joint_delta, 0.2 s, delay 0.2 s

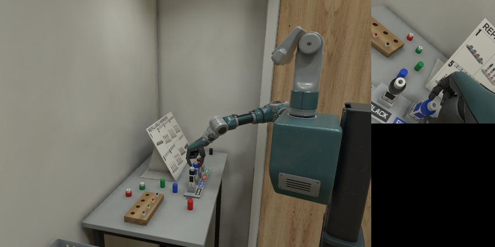R joints 79 72 -91 120 57 -53 43, 503 -220 111, -1 0 -100, 97 26 -1, 18, tips 11 23 124, 19 67 125, 7 45 69, -10 42 62, -22 41 56. Torso joints 677. Base. Camera 1 799 617, 46 -85 -26, -88 -48 1

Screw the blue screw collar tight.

R500500500500500500500482t493515499i509485498m500500499l500500500 B500500500
